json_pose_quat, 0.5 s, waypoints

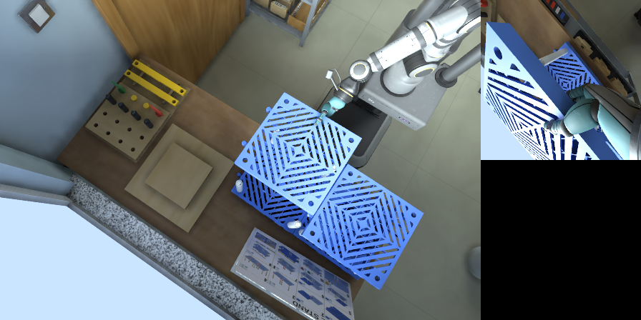R 509 -184 291, 99 -1 12, 12 -6 -99, 21, tips 18 21 106, 20 56 104, 4 55 102. Base. Camera 925 -200 1264, -18 -13 -98, -56 83 -1
{"arm": {"position": [0.509, -0.184, 0.291], "rotation": [0.508, -0.481, 0.458, -0.548], "gripper": 0.021, "thumb": [0.018, 0.021, 0.106], "index": [0.020, 0.056, 0.104], "middle": [0.004, 0.055, 0.102]}, "base": [0.000, 0.000, 0.000]}

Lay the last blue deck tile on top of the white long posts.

{"arm": {"position": [0.569, -0.169, 0.240], "rotation": [0.499, -0.492, 0.441, -0.561], "gripper": 0.007, "thumb": [0.018, 0.055, 0.093], "index": [0.018, 0.040, 0.099], "middle": [0.004, 0.041, 0.096]}}
